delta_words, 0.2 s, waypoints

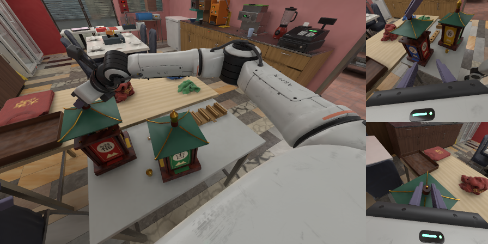R -366 278 379, -79 57 22, 27 0 96, 27. L -441 339 90, 38 58 72, 88 0 -47, 62. Base. Head -32 45. Camera 607, 0 71 71, 100 0 0

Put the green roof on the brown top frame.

R left 7 down 13 near 4 tipaway 0 close 27 L right 0 B500500500 E501500
